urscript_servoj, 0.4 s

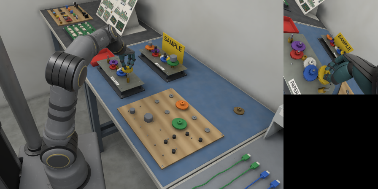R joints 5 12 68 100 -39 47 49, 351 367 96, 0 0 -100, 87 50 0, 8, tips 13 28 105, 20 49 105, 6 50 106. Torso joints 362. Base. Camera 180 -505 669, 20 74 -64, 97 -25 1
servoj([0.0941, 0.2023, 1.1830, 1.7505, -0.6843, 0.8259, 0.8523])
rq_move(229)
set_thumb([0.013, 0.028, 0.105])
set_index([0.020, 0.049, 0.105])
set_middle([0.006, 0.050, 0.106])
set_torso([0.362])
set_base([0.000, 0.000, 0.0000])

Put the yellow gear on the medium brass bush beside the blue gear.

servoj([0.0801, 0.2075, 1.1672, 1.7801, -0.7077, 0.7980, 0.8806])
rq_move(255)
set_thumb([0.013, 0.037, 0.102])
set_index([0.019, 0.047, 0.104])
set_middle([0.006, 0.044, 0.103])
